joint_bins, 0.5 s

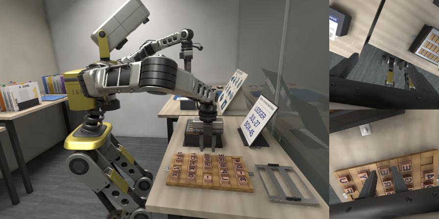R joints 100 44 -119 101 -86 68 -23, 447 -212 813, 0 0 -100, 97 -23 0, 33. L joints 125 51 -106 91 112 -101 40, 447 275 1067, 0 0 -100, 0 -100 0, 110. Torso joints 344. Base. Camera 275 -892 1183, 2 96 -28, 100 -3 -5

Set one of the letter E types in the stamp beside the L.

127 132 127 130 126 127 127 76 128 128 128 128 128 128 128 255 128 128 128 128
